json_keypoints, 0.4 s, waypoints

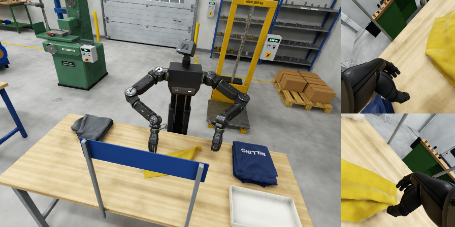R 588 -171 156, -7 0 -100, 100 0 -7, 50, tips 12 8 104, 17 71 105, 4 70 105, -11 71 102, -23 73 92. L 554 236 192, -14 3 -99, -96 26 14, 50, tips 13 -8 105, 18 -71 106, 3 -70 105, -10 -71 102, -23 -73 92. Base. Camera 1541 -81 1155, -81 0 -58, -5 100 7
{"right": {"points": [596.2, -170.9, 276.1, 553.3, -171.3, 158.8, 622.8, -171.2, 154.0], "thumb": [12.3, 8.2, 104.4], "index": [17.5, 70.7, 105.4], "middle": [3.7, 70.3, 105.3], "ring": [-11.0, 71.4, 102.0], "little": [-23.5, 72.9, 92.1]}, "left": {"points": [570.6, 231.9, 311.2, 520.7, 245.0, 197.4, 587.4, 227.2, 187.4], "thumb": [12.8, -8.1, 104.7], "index": [17.7, -70.6, 105.5], "middle": [3.5, -70.4, 104.9], "ring": [-10.4, -71.1, 102.4], "little": [-23.3, -73.2, 91.9]}, "base": [0.0, 0.0, 0.000]}

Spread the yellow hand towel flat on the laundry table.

{"right": {"points": [596.6, -172.8, 275.6, 553.6, -173.0, 158.3, 623.3, -173.0, 153.5], "thumb": [12.2, 8.9, 104.7], "index": [17.4, 69.8, 105.2], "middle": [3.7, 70.5, 105.4], "ring": [-10.9, 71.6, 102.0], "little": [-23.1, 72.6, 92.3]}, "left": {"points": [570.8, 229.5, 311.6, 520.7, 242.8, 197.8, 587.8, 224.9, 187.8], "thumb": [12.9, -7.8, 104.7], "index": [17.7, -70.7, 105.5], "middle": [3.4, -71.4, 104.7], "ring": [-10.5, -70.7, 102.4], "little": [-23.4, -72.4, 91.6]}, "base": [43.6, -106.0, 0.109]}
